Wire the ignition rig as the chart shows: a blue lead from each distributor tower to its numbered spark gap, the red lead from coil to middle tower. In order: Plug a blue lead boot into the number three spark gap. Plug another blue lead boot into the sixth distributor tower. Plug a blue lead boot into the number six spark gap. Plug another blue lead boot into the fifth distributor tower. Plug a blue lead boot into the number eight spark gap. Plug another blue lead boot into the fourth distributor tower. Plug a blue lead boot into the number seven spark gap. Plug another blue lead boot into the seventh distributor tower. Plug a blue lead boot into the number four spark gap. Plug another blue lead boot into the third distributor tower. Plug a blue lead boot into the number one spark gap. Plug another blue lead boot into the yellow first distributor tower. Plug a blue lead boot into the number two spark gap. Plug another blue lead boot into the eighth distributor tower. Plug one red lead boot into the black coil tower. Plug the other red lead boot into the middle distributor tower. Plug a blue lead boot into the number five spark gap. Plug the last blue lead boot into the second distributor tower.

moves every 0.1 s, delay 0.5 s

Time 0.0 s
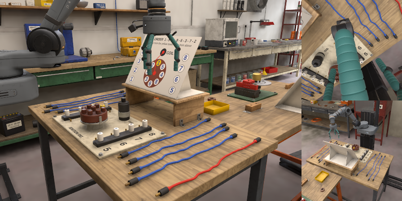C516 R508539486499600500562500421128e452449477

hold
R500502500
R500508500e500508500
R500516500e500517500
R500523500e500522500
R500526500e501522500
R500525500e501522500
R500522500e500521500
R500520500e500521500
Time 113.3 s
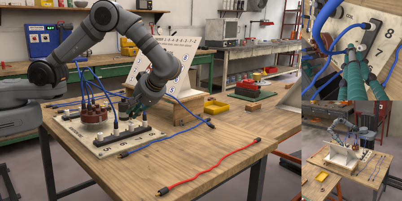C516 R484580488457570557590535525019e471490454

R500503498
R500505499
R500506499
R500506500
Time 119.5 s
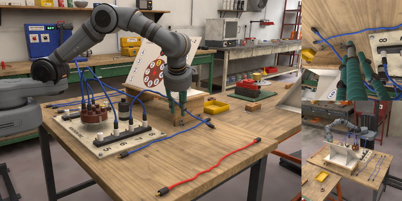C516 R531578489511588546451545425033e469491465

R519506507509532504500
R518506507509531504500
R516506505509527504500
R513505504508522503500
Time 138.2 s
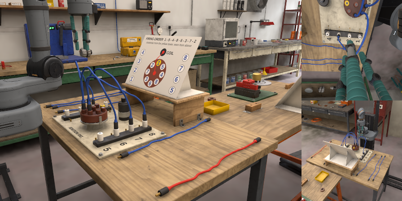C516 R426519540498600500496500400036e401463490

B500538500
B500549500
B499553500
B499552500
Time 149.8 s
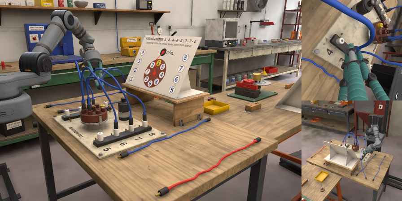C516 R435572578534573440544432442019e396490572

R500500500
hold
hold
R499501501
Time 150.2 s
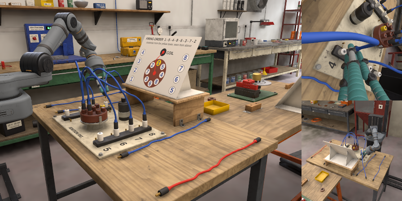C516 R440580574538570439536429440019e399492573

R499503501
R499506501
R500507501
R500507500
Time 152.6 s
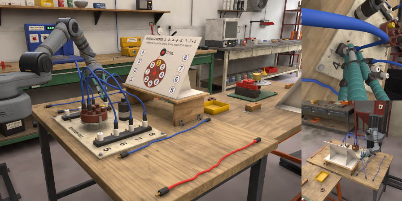C516 R439588574539569439535427441019e399498577

R501509499
hold
hold
hold
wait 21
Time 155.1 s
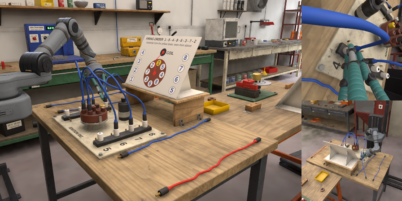C516 R439588574539569439535428441018e399498576

R501510499503500503500
R501510499504500504500
R502508498
R502506498502501503510
R502506498501501502509
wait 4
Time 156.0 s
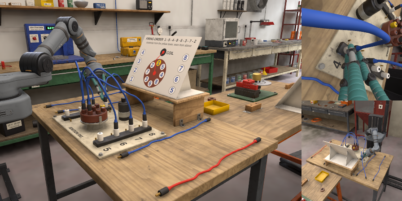C516 R439589574538571441537430439017e400497575

hold
hold
R500498501
R497494505
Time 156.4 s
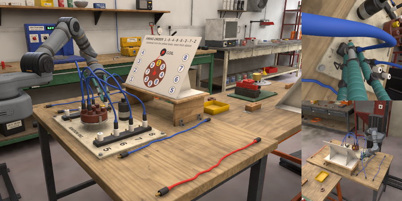C516 R440590573536572441537431438026e401497575

R494489509500500500507
R490481516
R487474523501500500500
R484473534506500500500
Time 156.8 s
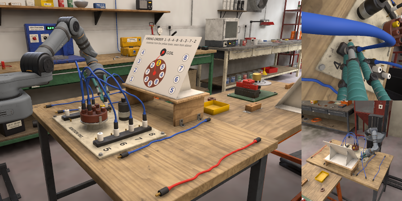C516 R440590574536572441538431438026e401497575

R483476544512501500500
R486486551520501500500
R491497556526502500500
R498503556530502501500
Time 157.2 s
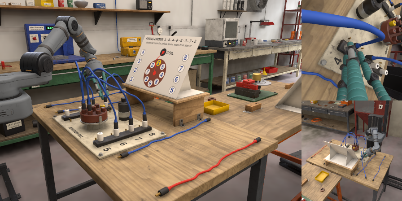C516 R437585578536573441538431438032e398495575

R505504554532502502500
R515504550533503503500e519490474
R524505545533503503500e525494472
R532505542533502504500
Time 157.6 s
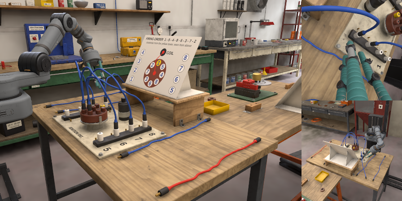C516 R430575596535582455537444426033e392491576

R535504539533502505500
R534502532529502505500
R530501525523501504500
R524501518518501503500
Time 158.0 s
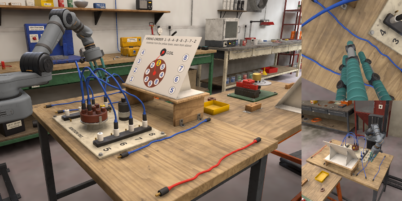C516 R432577619532594494535482408033e396488569

R517501512513500502500
R509501505507500501500
hold
R500500501
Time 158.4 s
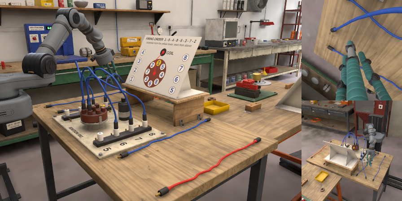C516 R445579636527590534531526408033e408488559

R501500500
R502501500
R503506504498501498500
R505512509496501496500
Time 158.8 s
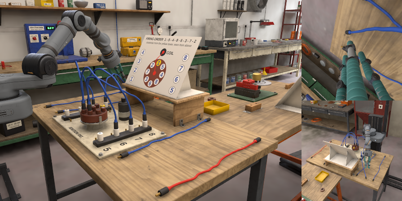C516 R453579641525583550529543415033e414491555

R507519514494501494500
R510522516493502493500
R510523518493503492500
R510523517493503492500
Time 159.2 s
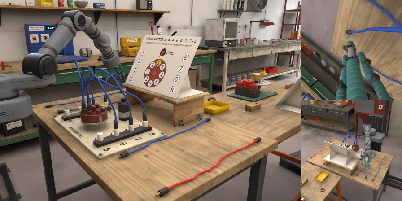C516 R453579642525583551529544415033e414491555

R510523515494502493500
R511521513497501495500
R510517509499501497500
R508513506
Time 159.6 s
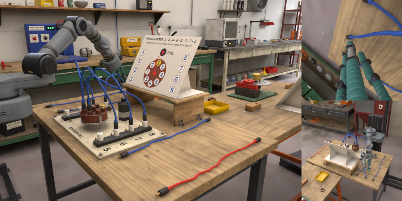C516 R456586647532584543530534411033e413497565

R504509505500500499500
R503506503500500499467
R502503502
R501501501
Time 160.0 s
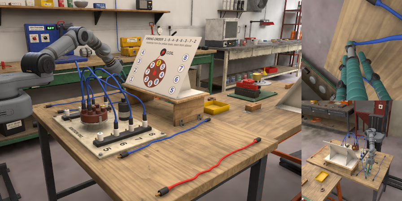C516 R461596653540585535531524408033e411510577

R500501501
hold
R500501500
hold
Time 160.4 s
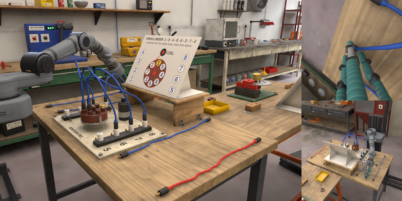C516 R463601655542584534530523407033e411515579

hold
R500500500
R500498500
R500495500
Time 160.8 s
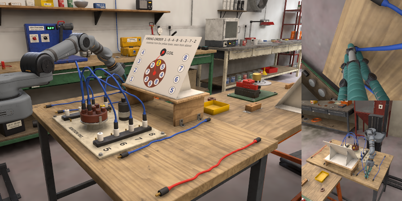C516 R463601656542584535530523408019e411516579

R500490500
R500486500
R500483500
R500482500
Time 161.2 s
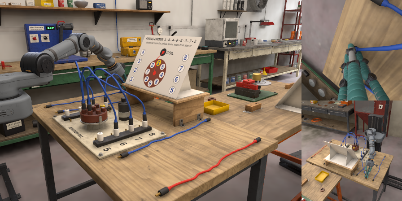C516 R463601656542584535530523408019e411516579

R500484500
R500489499
R501494500
hold
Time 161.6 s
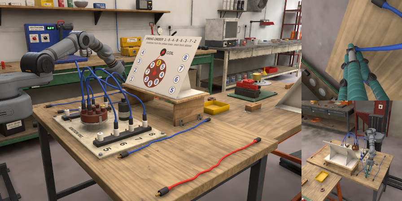C516 R463596656542584535531523408019e411514579

R500500500
hold
hold
hold
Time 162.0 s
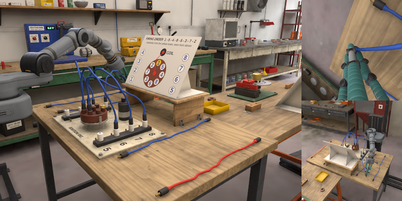C516 R463590656542584535530523408019e410510578

hold
hold
hold
hold
hold
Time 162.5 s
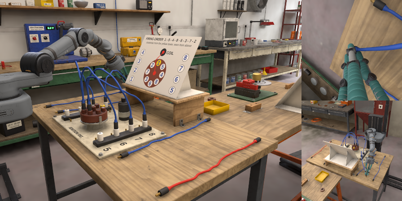C516 R463590656542584535530523408019e410510578

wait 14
R494492487500503505500
R488483472500507509500
R483475459500511513500
R480471451499513516500
R479472446498515518500
R481475443497516518500
R484479441495516518500
R486482439495516517500
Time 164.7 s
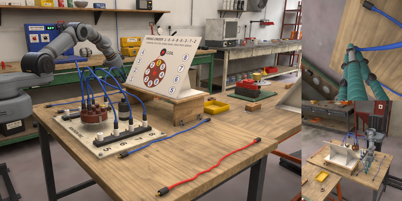C516 R460585648537587533522526406019e411503574

R490486438494517517500
R493490437494517516500
R497495436493517515500
R499498435492517515500
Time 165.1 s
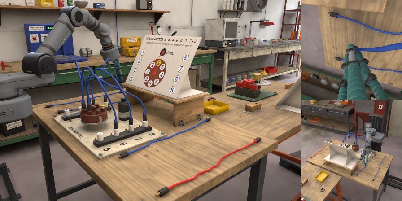C516 R452573624522595524494526404019e411486558

R501499436492517514500
R503500435491517513500e517498471
R504500434490516513500
R506499435490516513500
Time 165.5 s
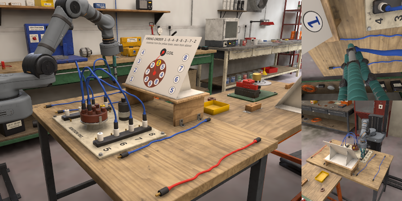C516 R449567597504599514465514407019e413477542

R510498437489516512500
R513497438488516512500
R518495439487516511500
R523494440486516511500
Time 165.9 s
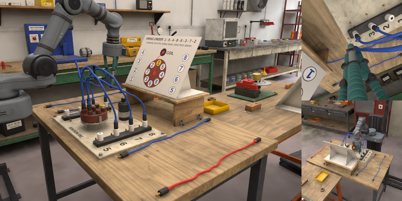C516 R450567569487599503442495419019e419474529

R525493440485515510500
R522495443486514510500
R503500449487511510500
R482505457490507509500
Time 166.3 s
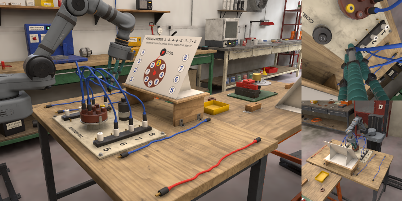C516 R455565542469595494427472437019e428476519

R470508471493503507500
R469509484496501505500
R478509492
R487508495
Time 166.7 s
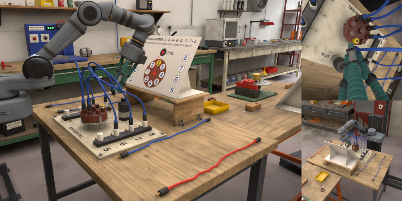C516 R464562517453587484422451462019e442485511

R494504497
hold
hold
hold
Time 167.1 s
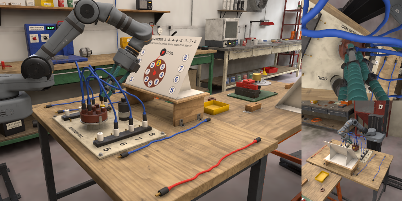C516 R453566506444580479425441471019e442483506

hold
hold
R499502502
R498504503
R498506502
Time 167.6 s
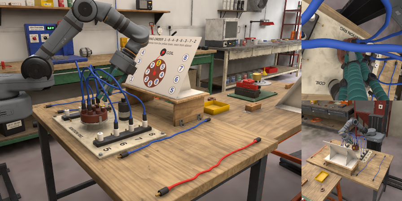C516 R450568505444580479425440471019e440482506

R499507500
R500507500
R500506500
R500506500
R500505500
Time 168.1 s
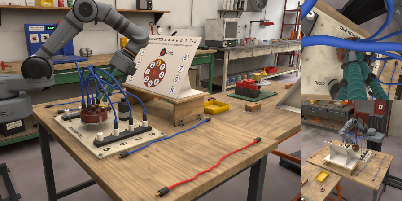C516 R450569506444580479425440471019e440482506

R500503500
R500502500
hold
hold
